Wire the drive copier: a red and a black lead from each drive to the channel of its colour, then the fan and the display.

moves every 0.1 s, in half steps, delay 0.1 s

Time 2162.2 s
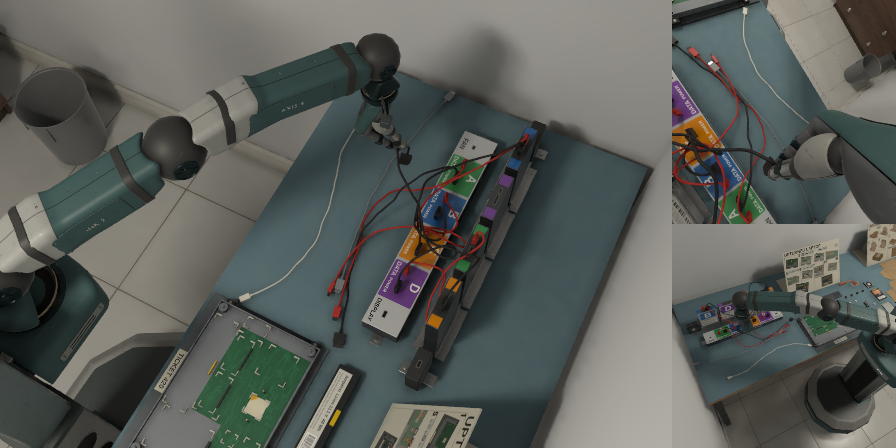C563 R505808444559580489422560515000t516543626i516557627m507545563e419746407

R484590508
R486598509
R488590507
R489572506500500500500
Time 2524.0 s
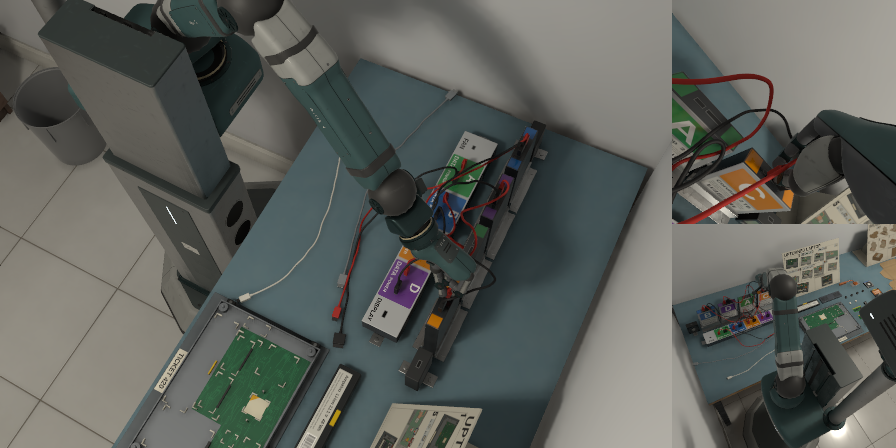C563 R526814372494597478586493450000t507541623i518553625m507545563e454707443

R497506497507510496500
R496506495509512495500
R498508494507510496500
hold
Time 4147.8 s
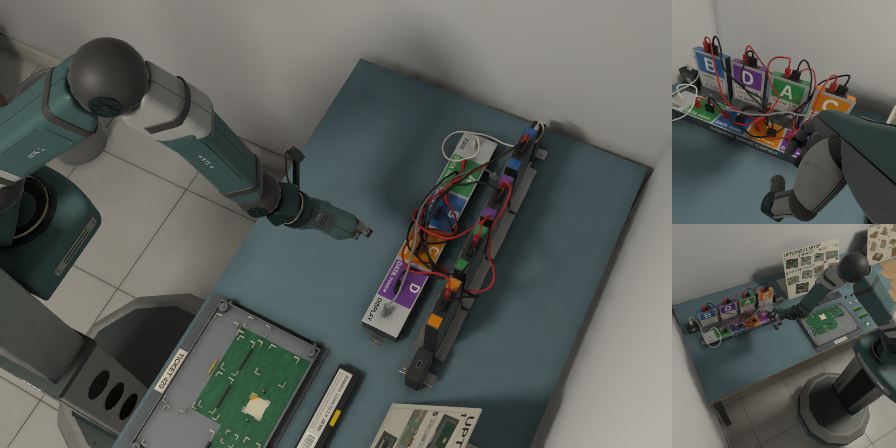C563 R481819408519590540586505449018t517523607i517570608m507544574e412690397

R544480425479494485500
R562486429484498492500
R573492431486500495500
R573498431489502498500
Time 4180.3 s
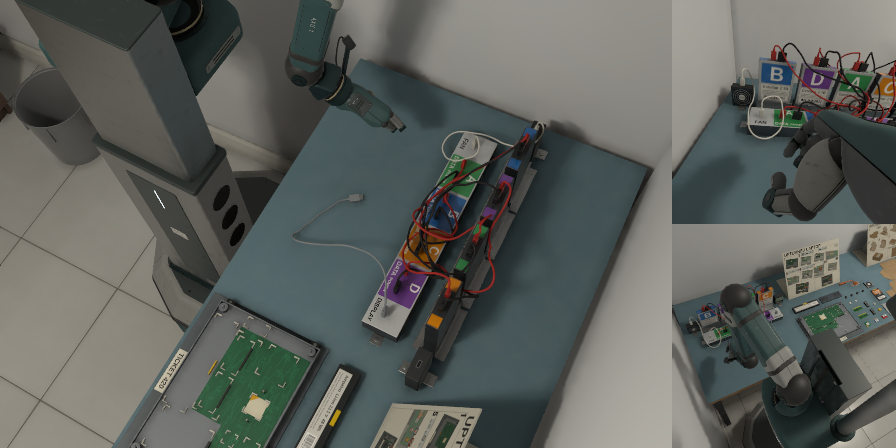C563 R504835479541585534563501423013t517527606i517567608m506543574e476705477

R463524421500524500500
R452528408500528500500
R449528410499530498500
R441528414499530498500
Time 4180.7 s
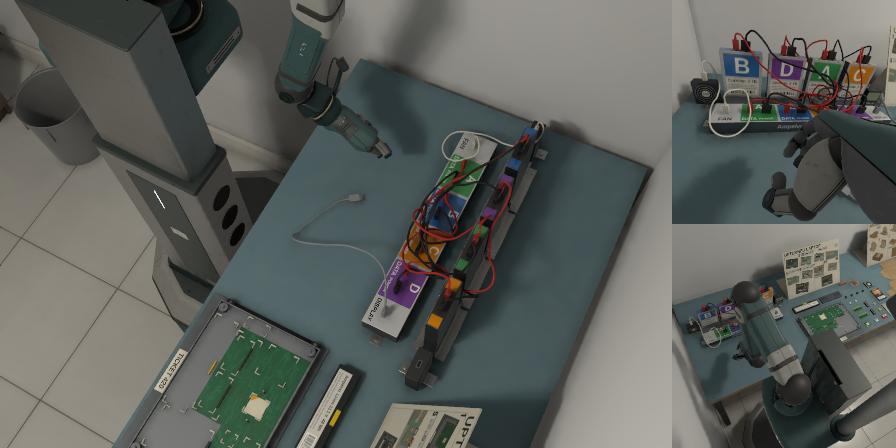C563 R496841462547584526548501412013t517527606i517567608m506543574e474712462

R437528418498530501500
R434526424498528501500
R435524434498526501500
R442520449500522500500
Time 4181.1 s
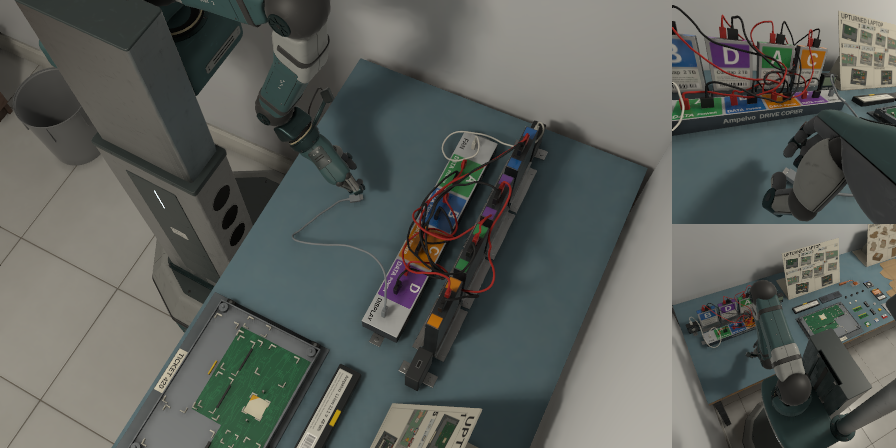C563 R483846446551585516529500404013t517527606i517567608m506543574e467720447

R454516460499518498500
R472510476500510500500
R490502491500504500500
hold
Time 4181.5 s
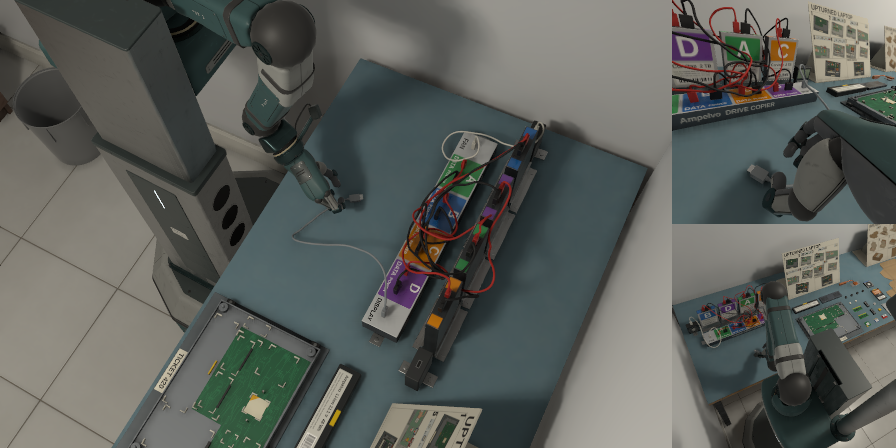C563 R477848440552584511520500402013t517527606i517567608m506543574e463723441

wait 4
R501500502
hold
hold
hold
R507514502501506489500
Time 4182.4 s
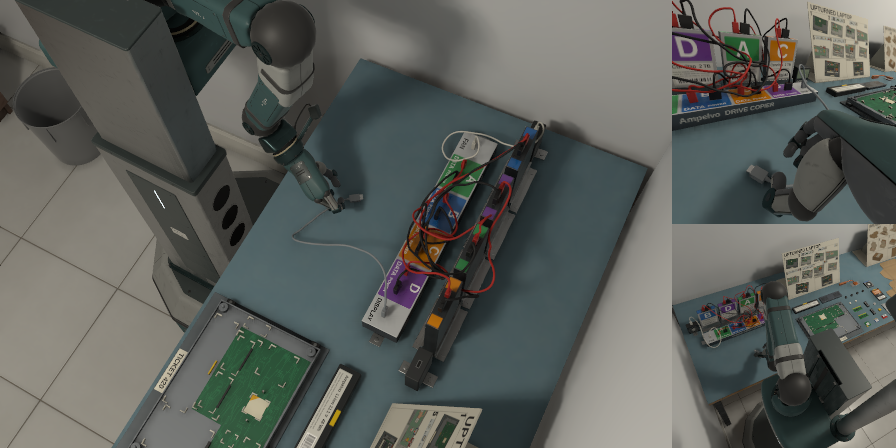C563 R477848440552584511520500402013t517527606i517567608m506543574e463723441

R515530503502510477500
R519538505504512473500
R518536506504510473500
R518532506502506480500
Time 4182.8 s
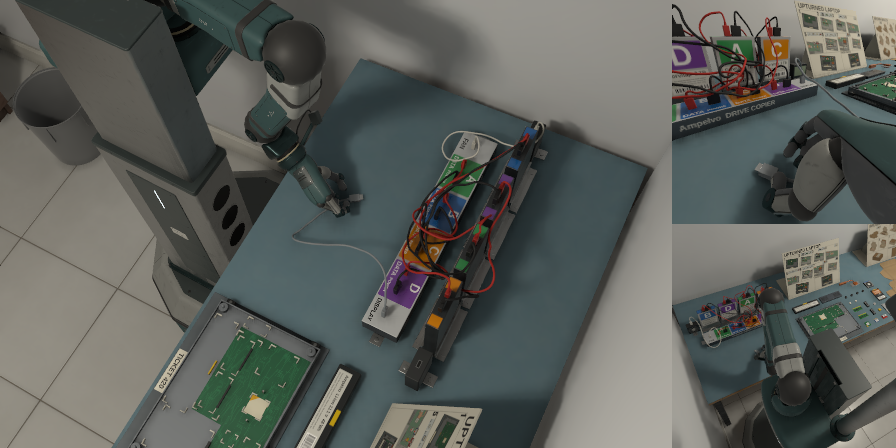C563 R481855441567574508512500401013t517527606i517567608m506543574e467738441

R519526505501502489500
R514514501
hold
R502504499500500500500t500504501i500496501
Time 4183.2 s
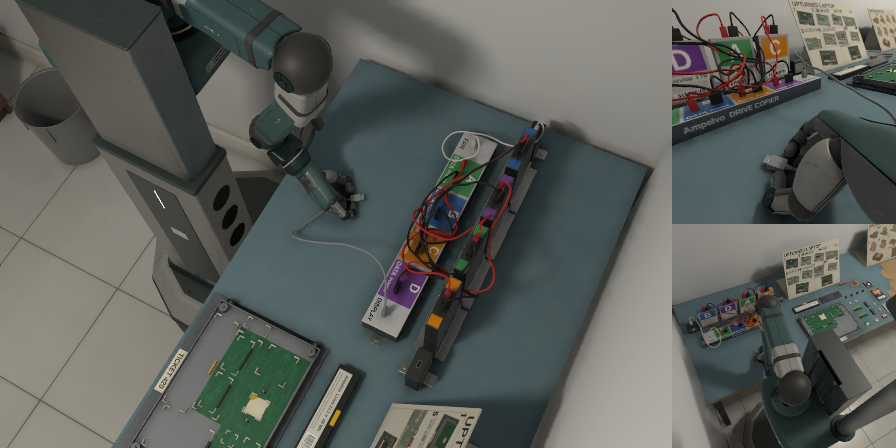C563 R483858442571570508512500401013t517527606i518567607m506543574e468743442

hold
Ri500496501
R501504502t499503500i500495500
Ri500495500
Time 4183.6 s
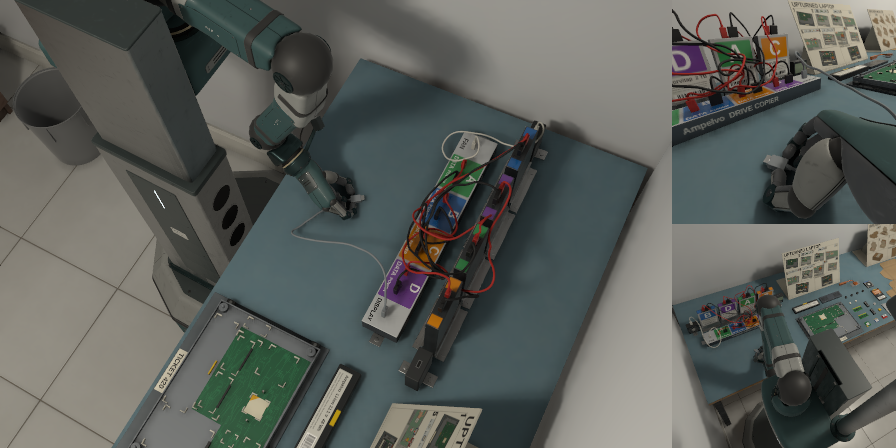C563 R483858442571570508512499401007t518531607i518563608m506543574e468743442

Rt499498500i500495500
Rt499497500i500495500
Rt500503499i501496499m500500499
Rt500508497i501493496m500500497
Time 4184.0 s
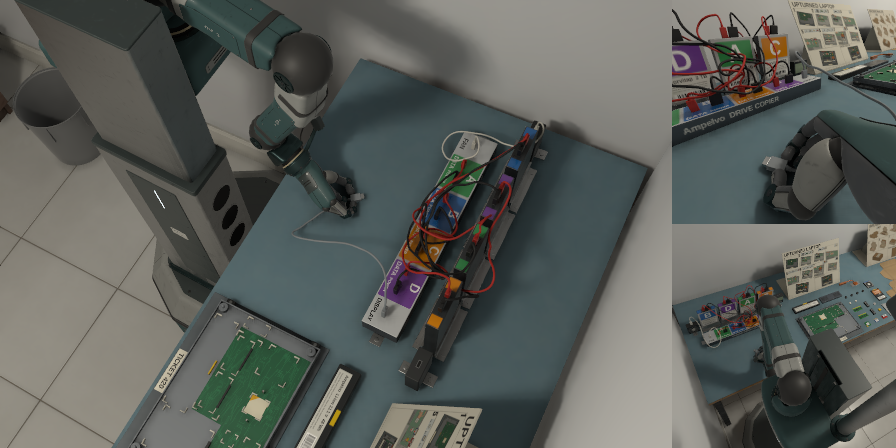C563 R484858442571570508512499401005t518530606i518559608m506543574e468743442

Rt501513495i502490494
Rm500500497
Rm500500497
Rm500500497
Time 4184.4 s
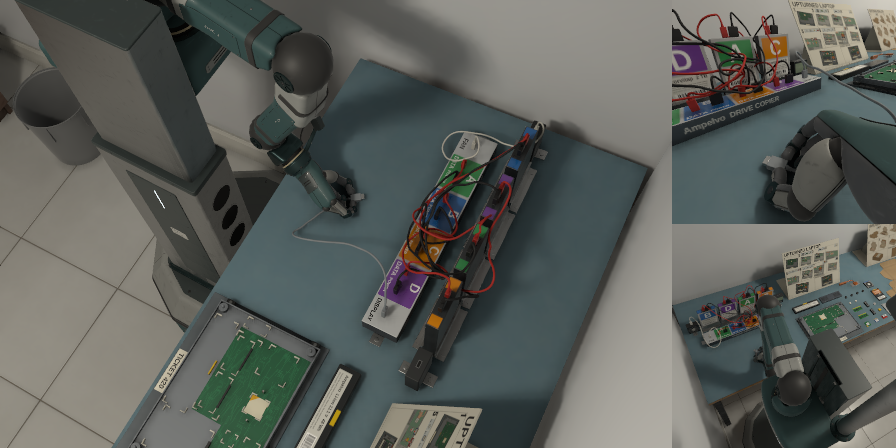C563 R484858442571570508512499401004t519532606i518559607m506543570e468743442

Rt500512494m500500497
hold
Ri502489495m500500497
hold
Rm500500497
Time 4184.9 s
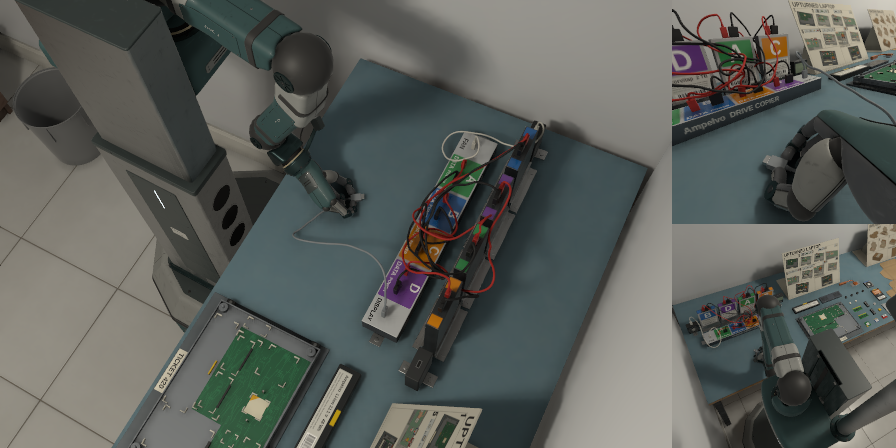C563 R484858442571570508512499401003t519532607i518559607m506543566e468743442

hold
hold
R500494500m500501498
R500486500
R500478500t500509495i502490495
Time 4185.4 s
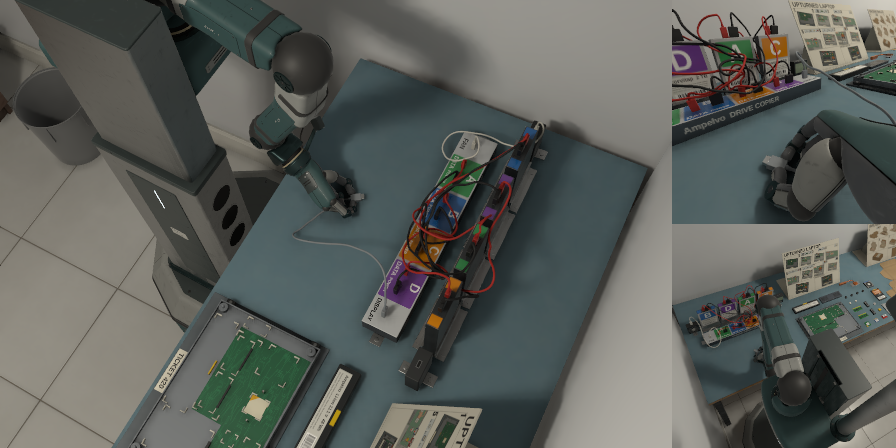C563 R483857442571570508512500401004t518533607i518559608m506544563e468742442

R500478503t500506497i501494497m500501499
R501478502t500505497
R500480500
R500486500
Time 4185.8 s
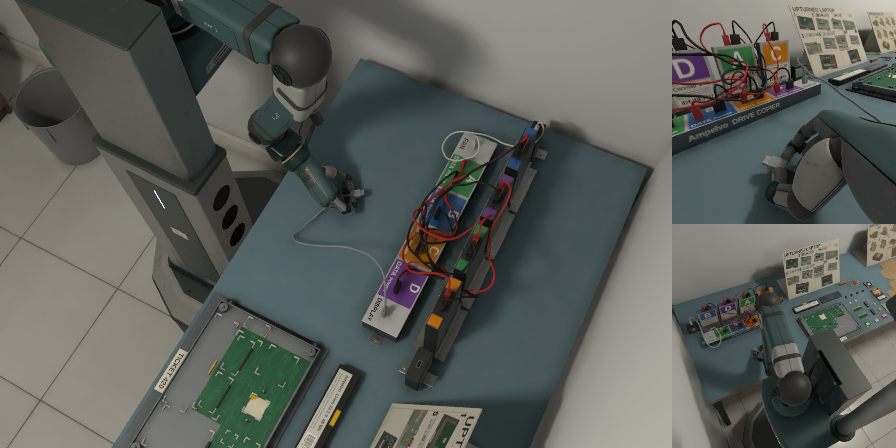C563 R484852442571570508512500401004t518533607i518559608m506545562e468737443

hold
hold
hold
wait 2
R508488501500498500500
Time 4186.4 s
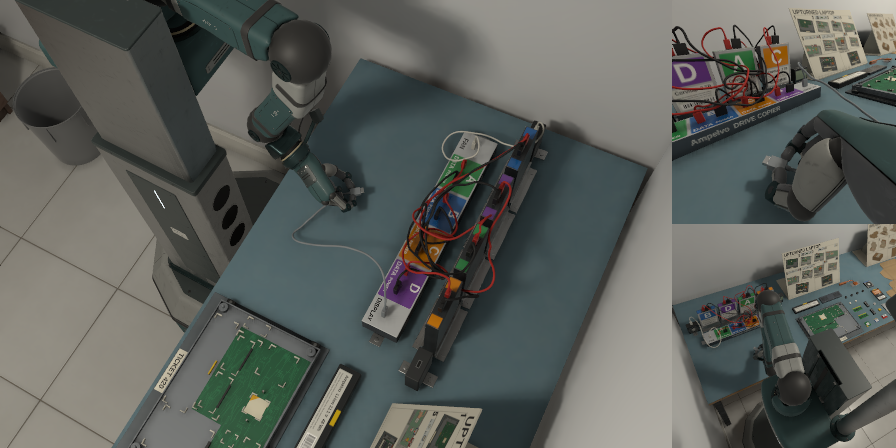C563 R484851442571570508512500401004t518533607i518559608m506545562e468736443

R519476505502496499500
R530466511501492502500
R538460521501486504500
R548452533498480507500
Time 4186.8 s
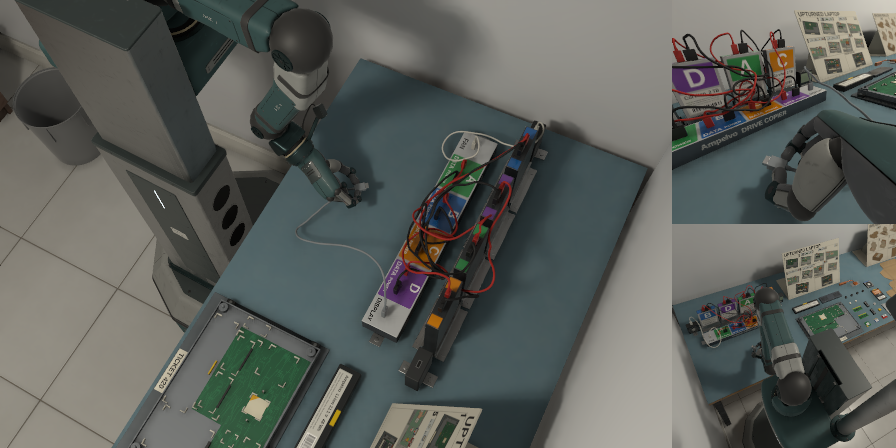C563 R488846443570570512516500401004t518533607i518559608m506545562e470727447

R554444546498476510500
R555440556498472510500t500505498
R550440563496472511500t500506497i501493496
R542440569495470509500t501507496i502492495
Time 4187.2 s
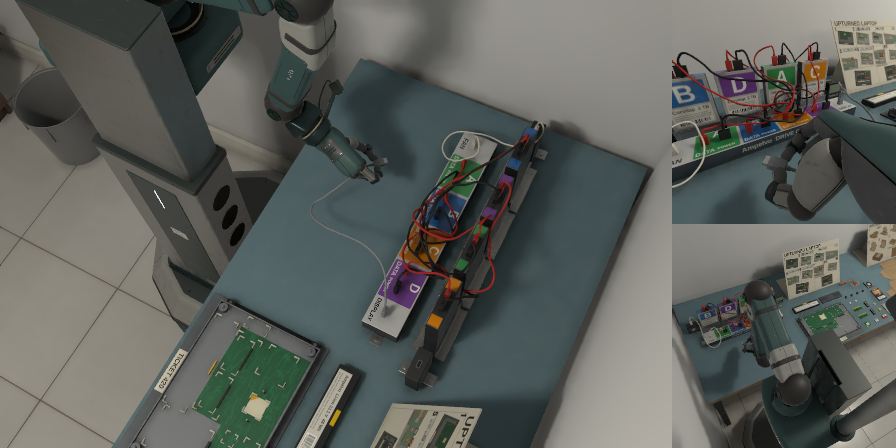C563 R499834454562575522533500406004t518533607i518559608m506545562e471708461

R535442567496472508500t501509496i502490495
R521464545498484507500i502489494
R508488519500494503500i502491495
Rt500507496i502492495
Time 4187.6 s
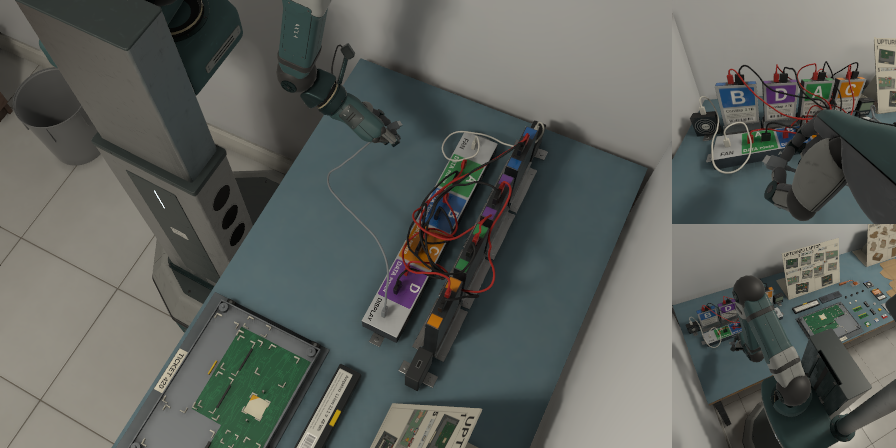C563 R504825465553579529548500412004t519532607i518559608m506545562e469698470

Rt500504498i501495497
hold
Ri500494497
hold
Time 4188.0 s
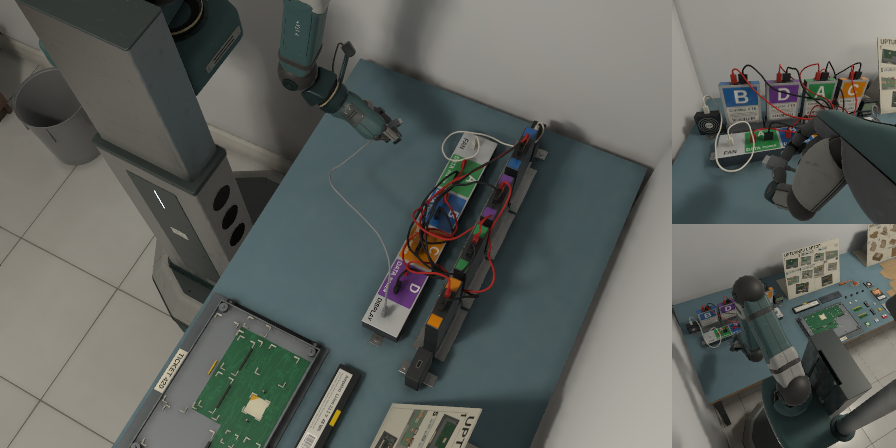C563 R504825465554579529548500412004t519532607i518559608m506545562e469698470

R500500500500500500500
hold
hold
B497500501
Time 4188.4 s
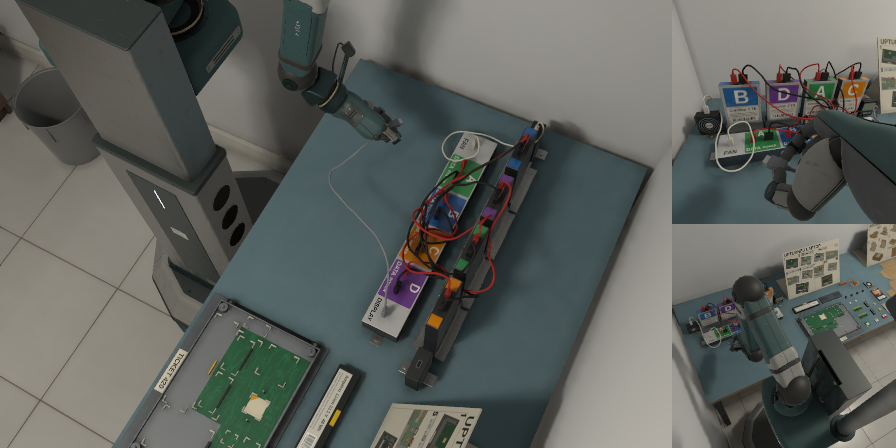C563 R504825465554579529548500412004t519532607i518559608m506545562e469698470

B488500502
B474500503
B460500504
B450500505
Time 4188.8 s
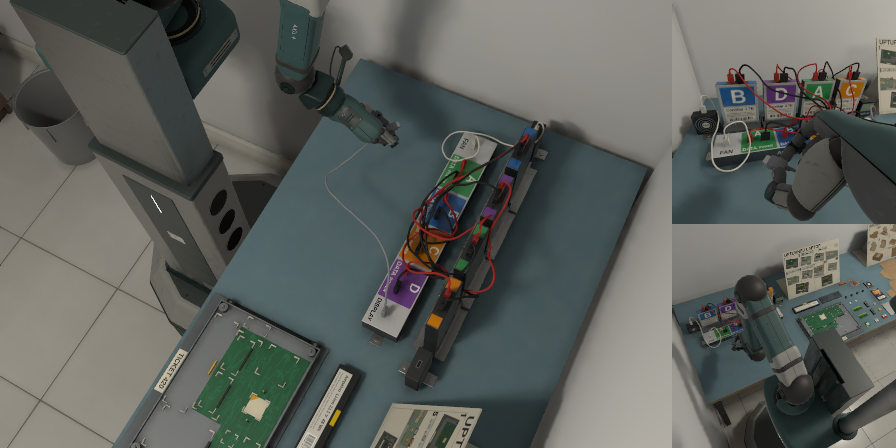C563 R501825460553579529548500412004t519532607i518559608m506545562e464698462

B442500506
B438500507
B437500507
B440500507
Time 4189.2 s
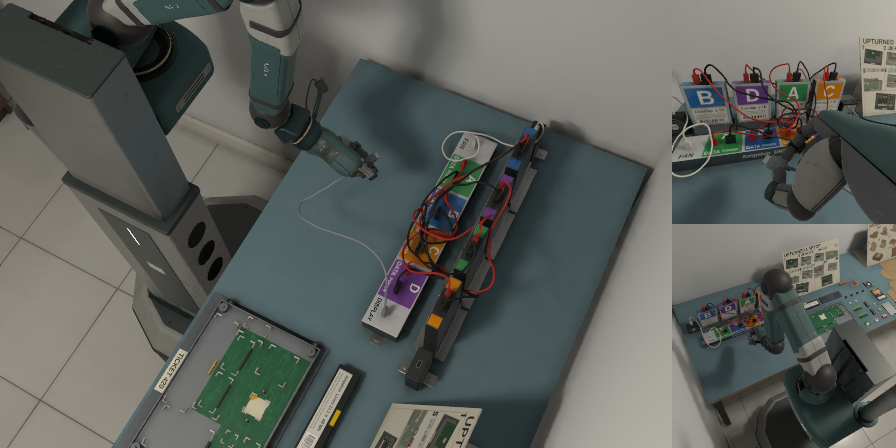C563 R489825440553579531550500413004t519532607i518559608m506545562e452698441

R501500502 B445500507
B453500506
B465500505
B478500503
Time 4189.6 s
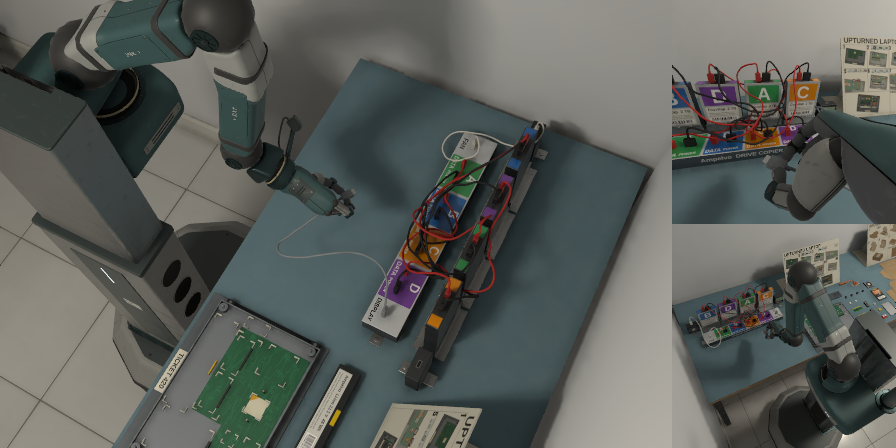C563 R478825422553579532551500414004t519532607i518559608m506545562e443698424

hold
hold
hold
hold
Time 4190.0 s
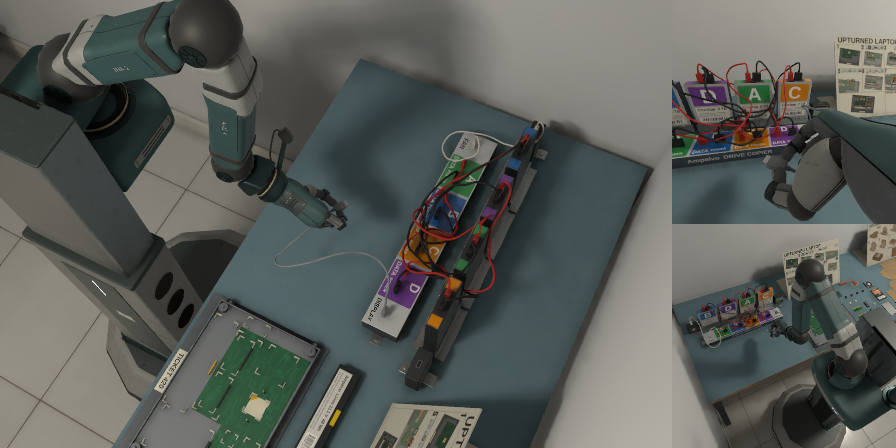C563 R477825420552579532552500415004t519532607i518559608m506545562e442698423

hold
hold
hold
R510498513500496500500
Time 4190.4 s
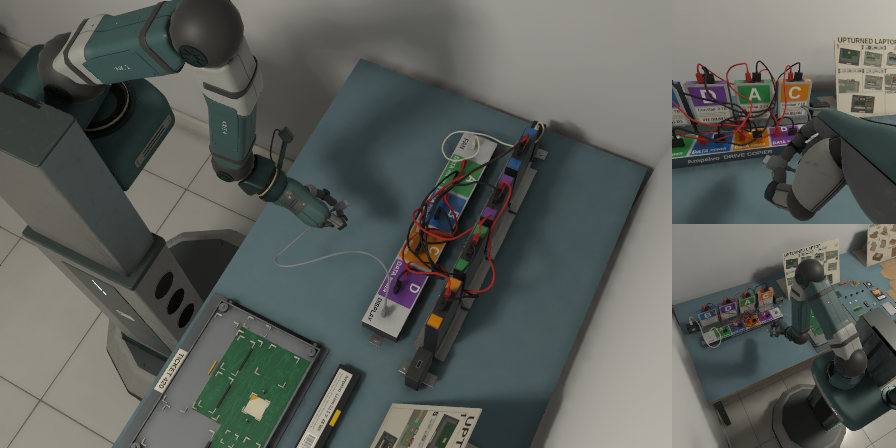C563 R477825419552579532552500414004t519532607i518559608m506545562e442698423

R522496526500492500500
R533494543500486500500
R538494554500484500500
R545490566500480500500
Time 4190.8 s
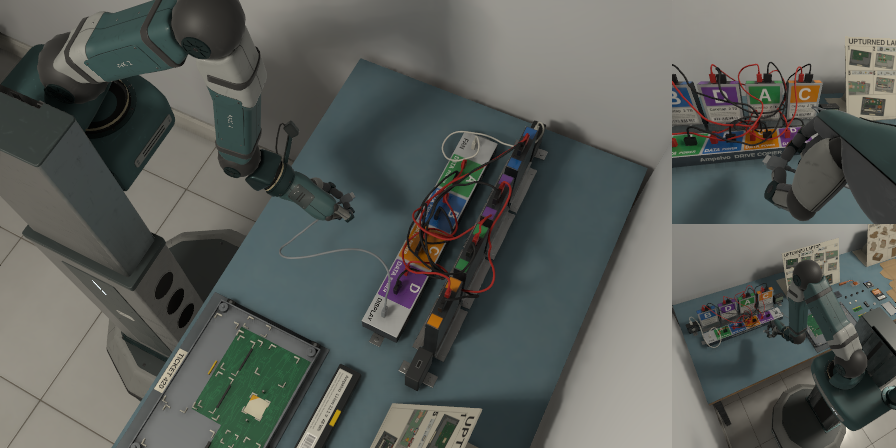C563 R482824426550579535558500418004t519532607i518559608m506545562e443696429

R549488578500478500500
R546486588500476500500
R543484590502476499500t500505498i502493496
R540484593502478499500t500506497i502492495
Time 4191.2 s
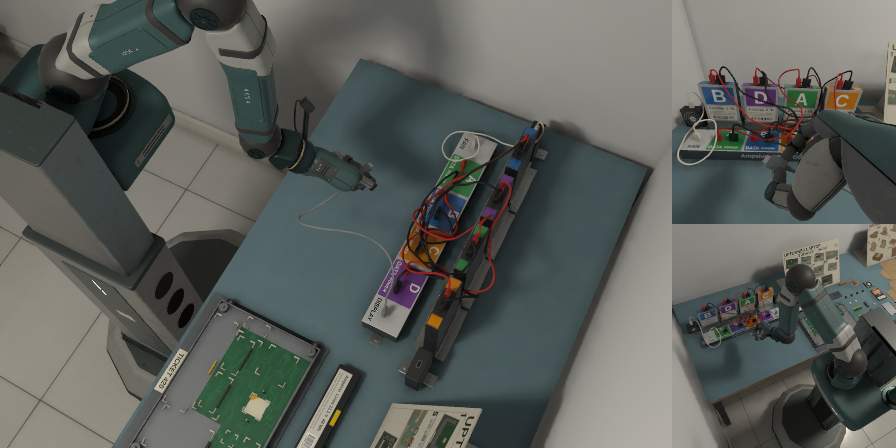C563 R492822443543579543570500429004t519532607i518559608m506545562e443694441

R534484595502478499500t500508496i502491494
R529482598500478500500t500509496i502490494
R524482592500478500500t500510495i502489493
R513488560i502488493
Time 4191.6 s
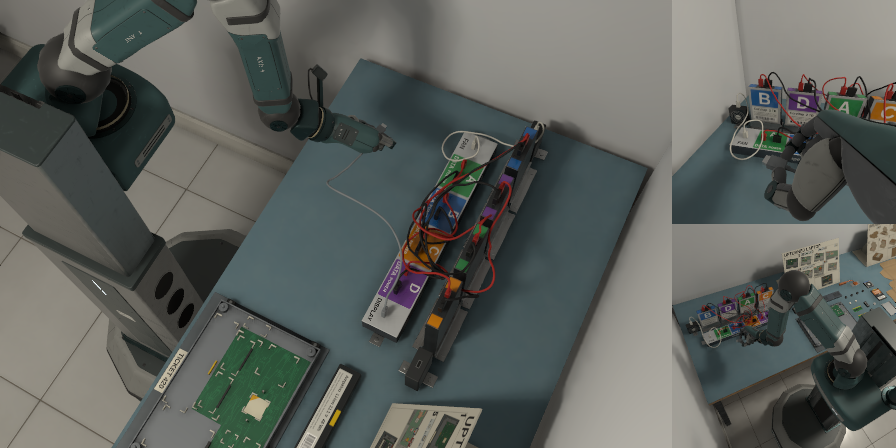C563 R499818462536579550581500441004t519533607i520559608m506545562e441691452

hold
Rt500509496i500490494
R501500502500500500500t500505498i499493496
Rt500504499i499494497
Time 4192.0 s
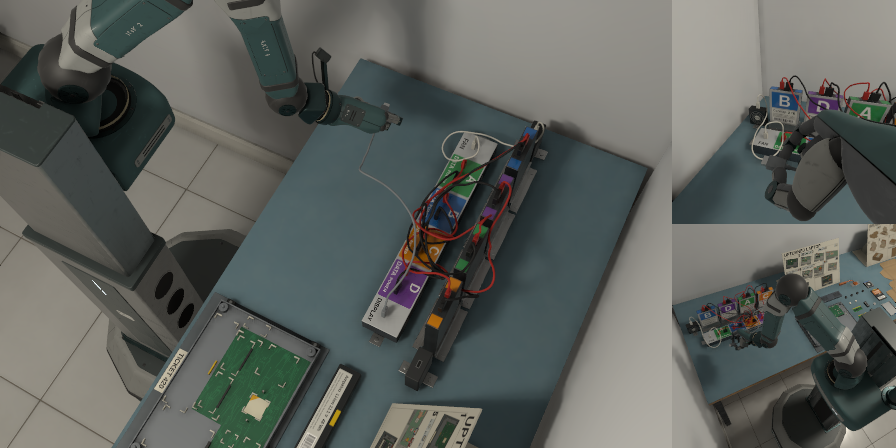C563 R500817467534579551583500444004t518533607i520559608m506545562e441691453

Ri500494496
hold
B498500500
B490500501
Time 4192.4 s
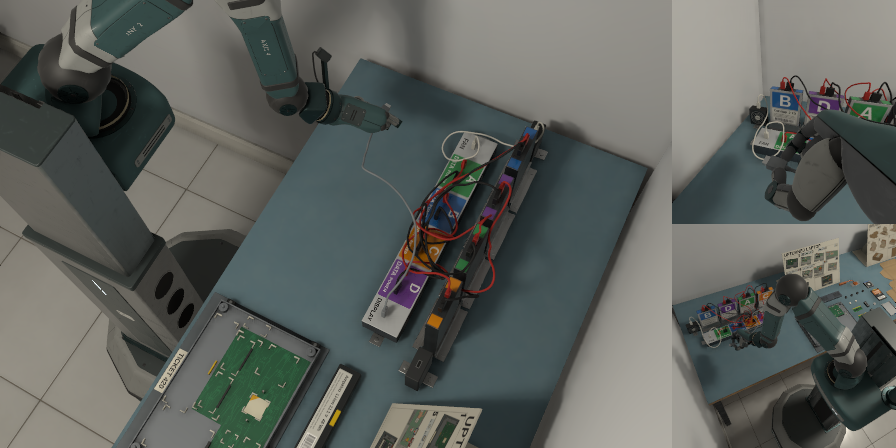C563 R500817468534579551583500444004t518532607i518559608m506545562e441691453

B477500503
B463500505
B451500507
B443499508
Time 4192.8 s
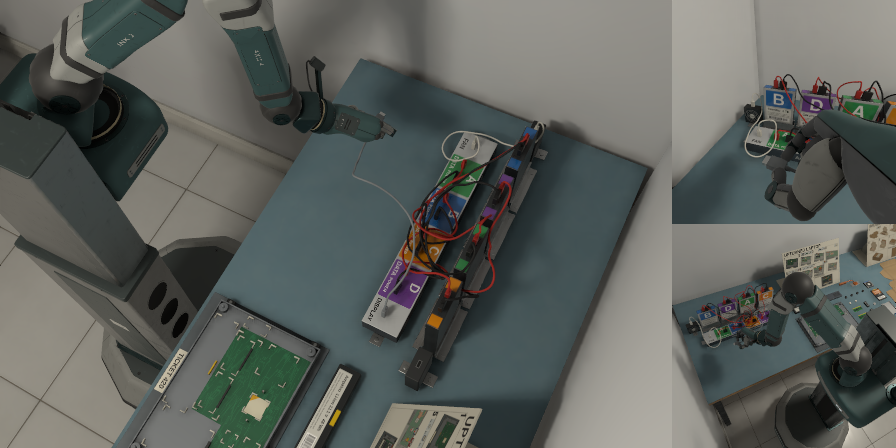C563 R494817459534579551583500445004t518532607i518559608m506545562e434691441

B439499509
B438499507
B440500505
B445500505
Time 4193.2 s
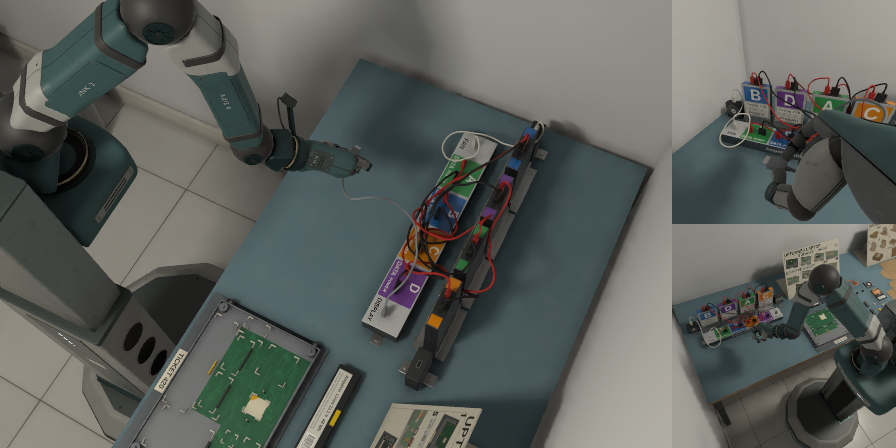C563 R482817438533579552585500447004t518532607i518559608m506545562e422691419

B453500506
B465500506
B478500503
hold
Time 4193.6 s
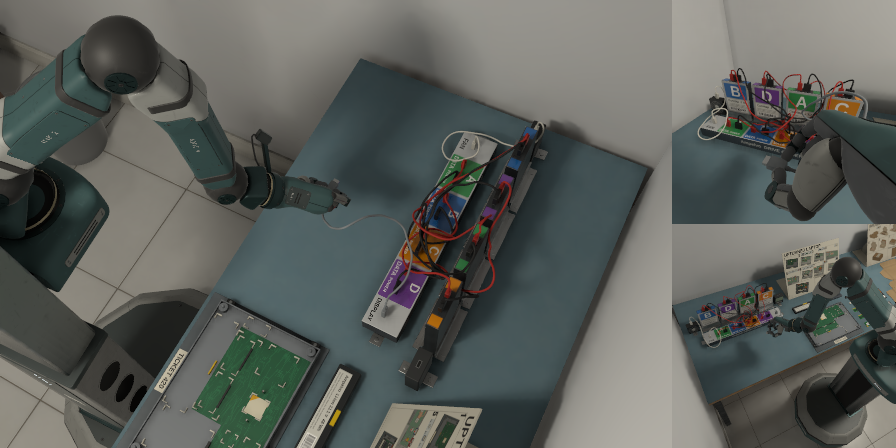C563 R473817423532579553585500448004t518532607i518559608m506545562e415691406

hold
B500500500
hold
R508492504500498500500
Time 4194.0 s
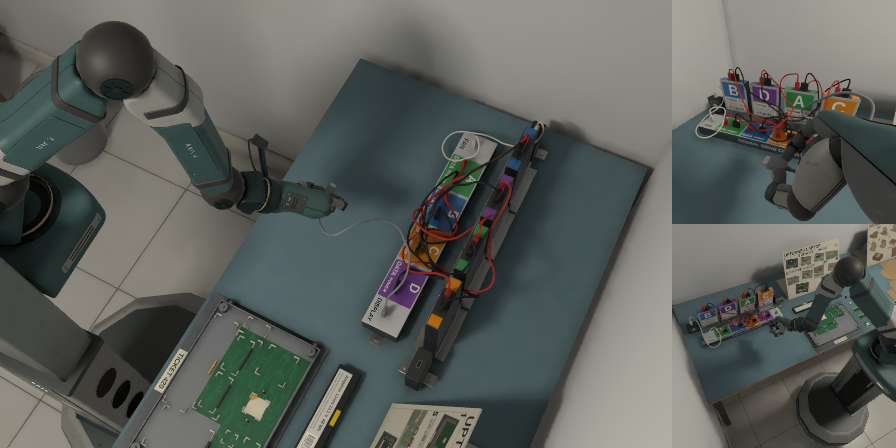C563 R473818423532579553586500448004t518532607i518559608m506545562e414691406

R538474530500494500500
R567458556500492500500
R577448563500490500500
R576448562500490500500t501505497
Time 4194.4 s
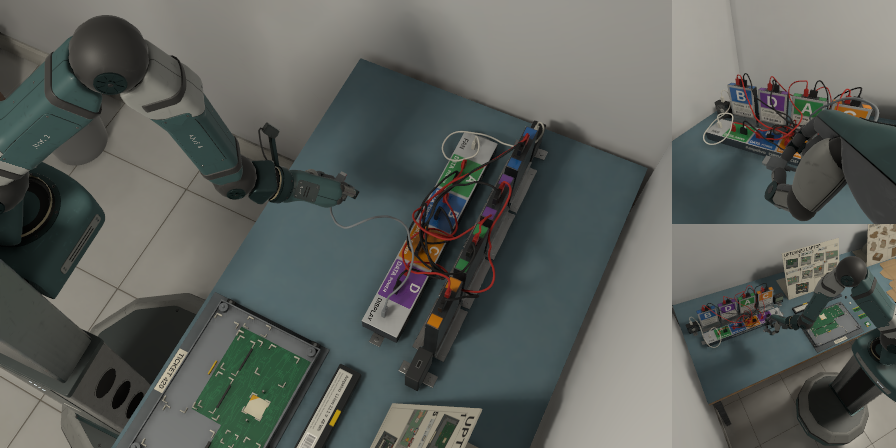C563 R482811431529579554588500452004t518532607i518559608m506545562e411688409

R580450564500490500500t501507497i502493496
R583456564500492500500t501508496i502491495
R582460563500492500500t501509496
R572464555t501510495i502489494
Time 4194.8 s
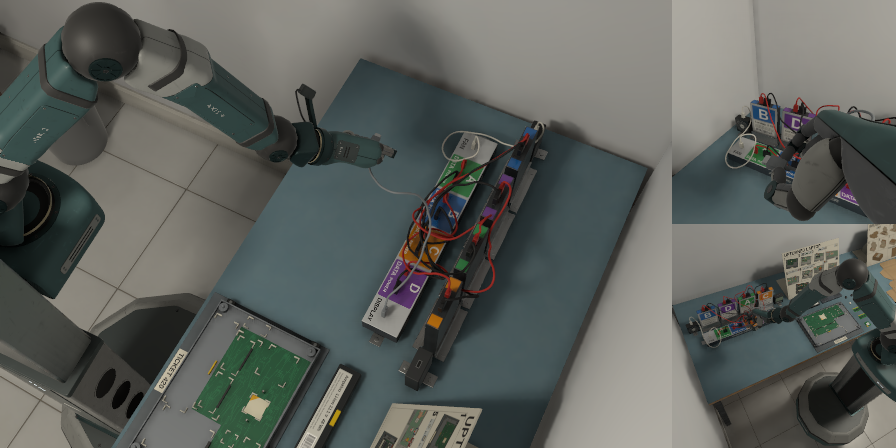C563 R499801444525579556591500458004t519532607i519559607m506545562e411689413

R541478532502496499500t501511495
hold
R500498500t500509496i500490494
R499498498t500506497i499493496
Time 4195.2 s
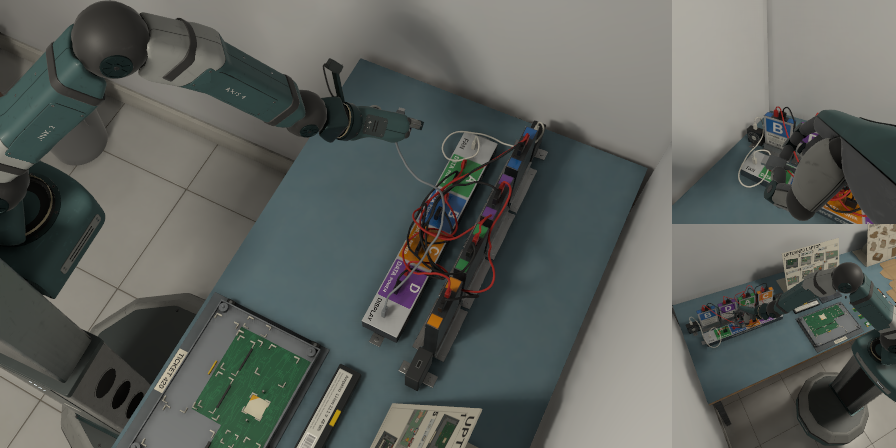C563 R507798450524579556592500460004t519532607i521559608m506545562e412691414

Rt500504498i499495497
hold
hold
R500500500500500500500
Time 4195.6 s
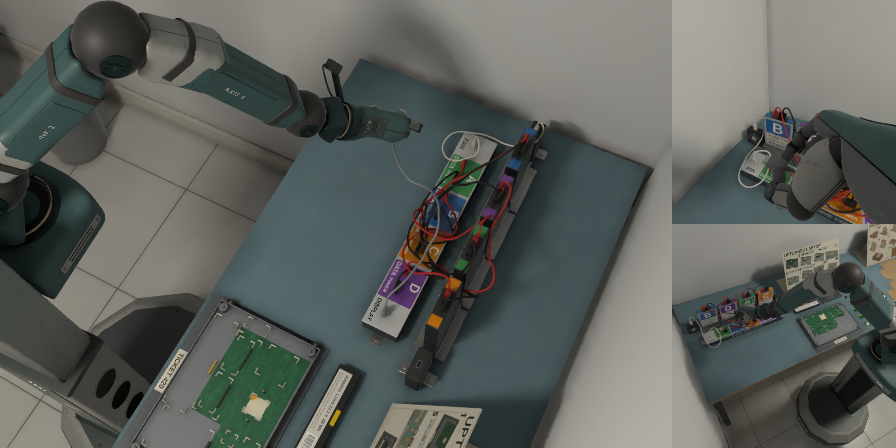C563 R507797450525579556592500460004t519532607i518559608m506545562e412690414

R516500499
R555500496497500499500
R589498492494502502500
R603496488495502503500t500505498i501494497
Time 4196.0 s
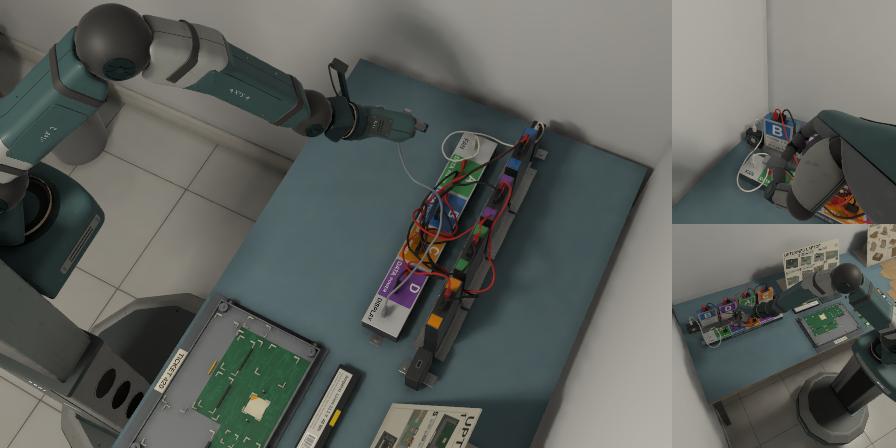C563 R514797450525580555592500460004t519532607i518559608m506545562e416696414

R602494483494502502500t500506497i501493496
R598490477494502502500t500508496i502492495
R598488469494502502500t500509496i502491495
R596488463494502502500t500510495i502490494
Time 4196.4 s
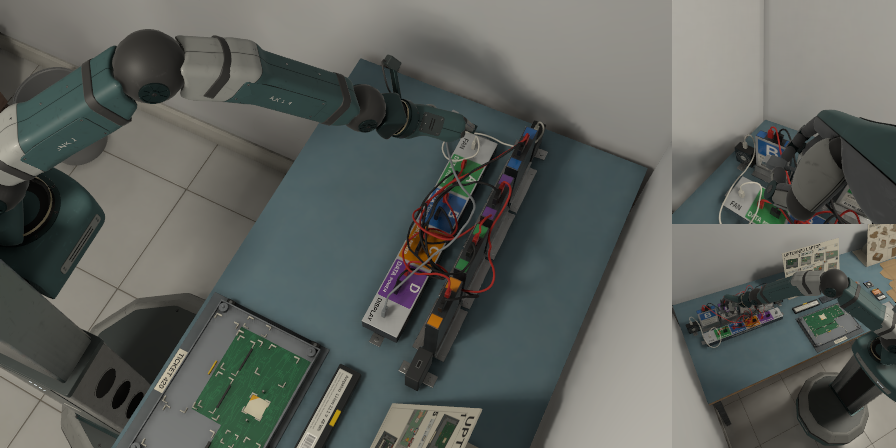C563 R536796446523583551591500458004t519532607i518559607m506545562e424709412

R592494457494502502500t500511495i502489494
R579510453494502502500
R566530455494502502500
R541558467
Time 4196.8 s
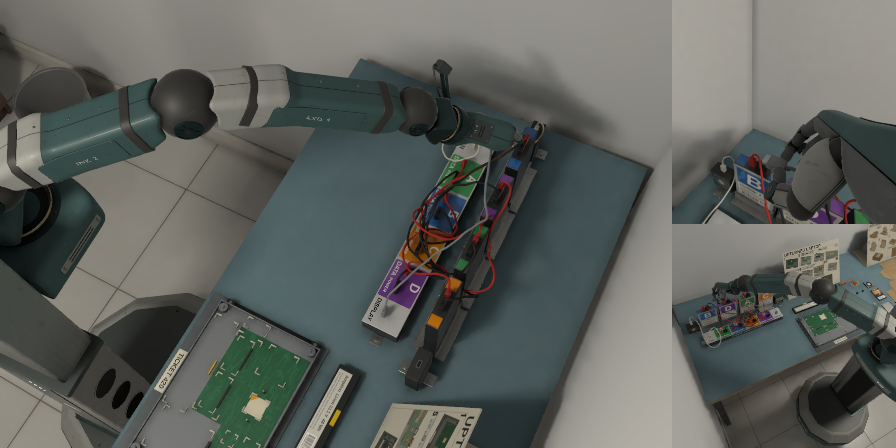C563 R554797437522586547590500457004t519532607i519559608m506545562e432733409

R519578482499502498500
R505574489
R500562493t500507496i500492495
R497548495t500504498i500495497
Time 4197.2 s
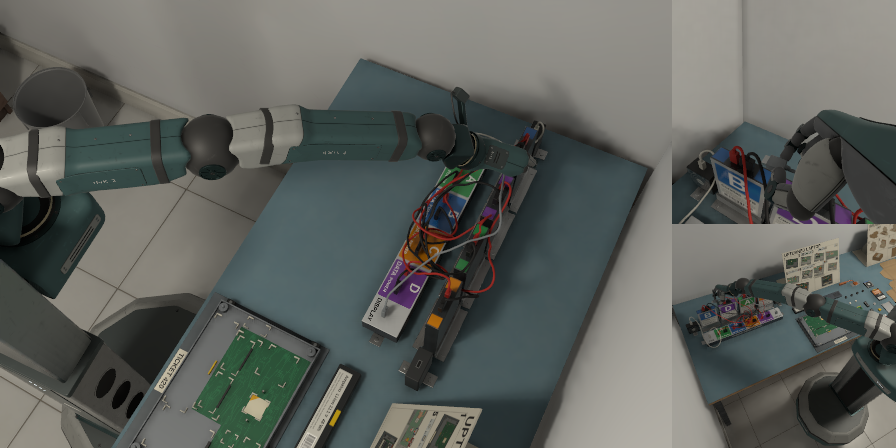C563 R557811434522586545590500456004t519532607i519559608m506545562e432752408

R496538498
R499518498
hold
hold
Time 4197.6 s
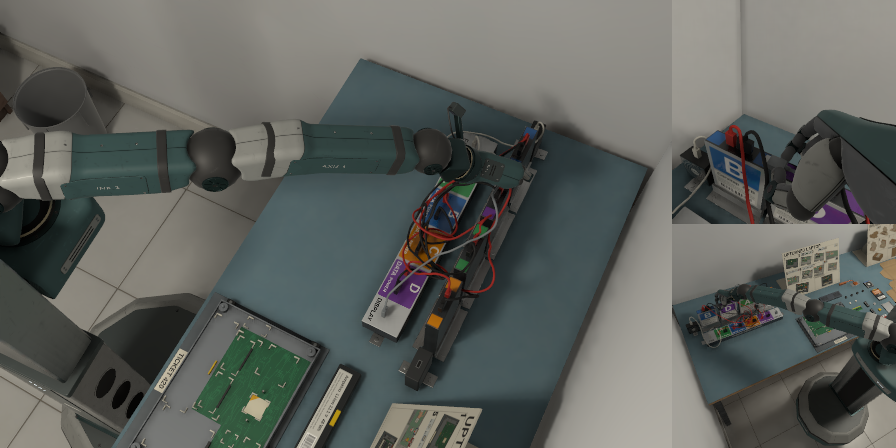C563 R557818433523586545590499456004t519532607i518559608m506545562e432757407

hold
hold
R498508501504502499500
R499518503506506498500t500502499i501496498m500500501
R504516502508506497500t499502499i500497499m500500502
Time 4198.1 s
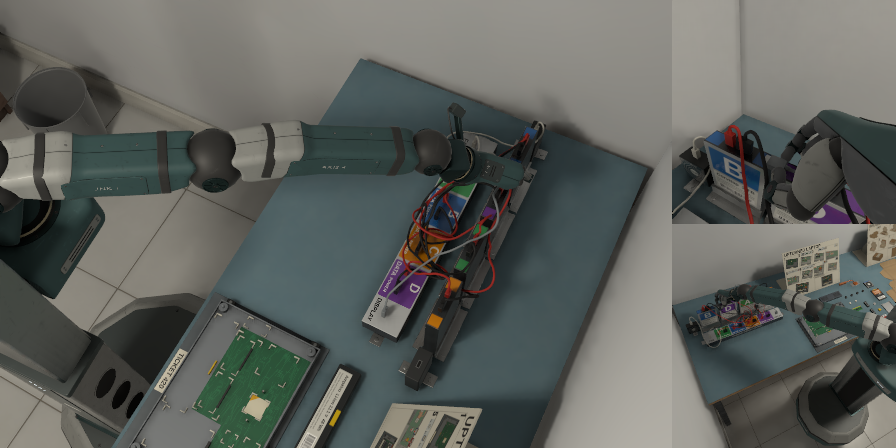C563 R557819433523585546589500455004t519532607i518559608m506545562e432757408

R506510501508506497500m500499503
R503506501505504497500m500499504e500510500
R503506501505504497500
R501506502
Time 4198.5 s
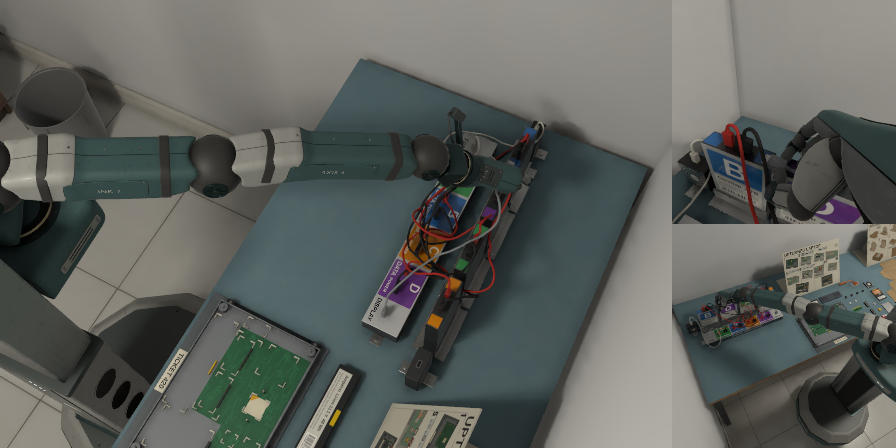C563 R558821434527583549588500452004t519532607i518559608m506544566e431760407

R500508500e496524501
R498510501m500500501e500514500
R498512501m500500502e503492501
Re502480503
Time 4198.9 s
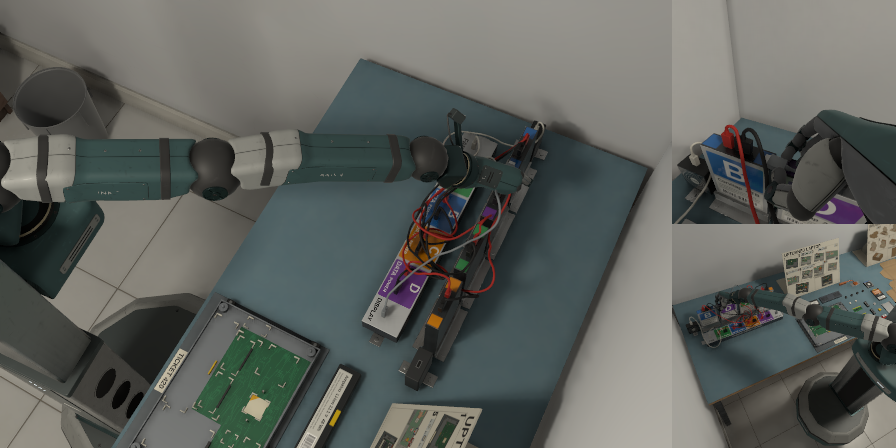C563 R558821434529582550587500451004t519532607i518559607m506544567e431761407

Ri500498500
Rm500500501
hold
Rm500500501
hold
Rt499503499i500497500m500500501
R497508502t499506497i501494498
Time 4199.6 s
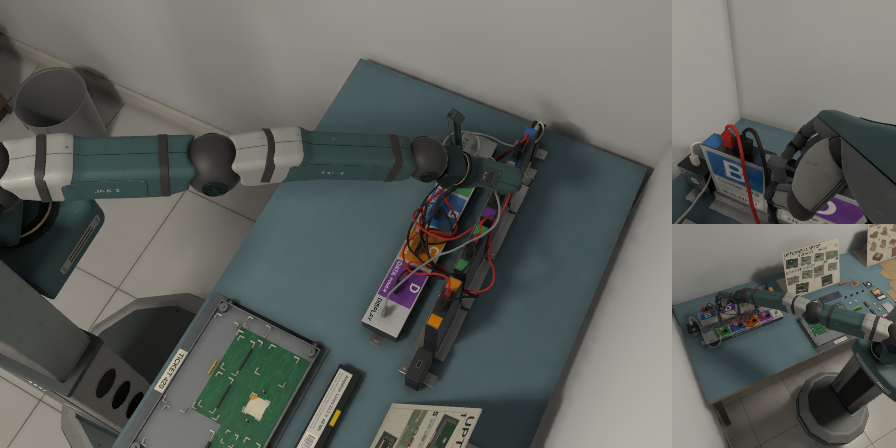C563 R558821434529582550587499451004t519532607i518559607m506544569e431760407

R497506502t500509496i502492497m500500498
R498504501i502491496m500500497
R498502501t500509496
Rm500500497
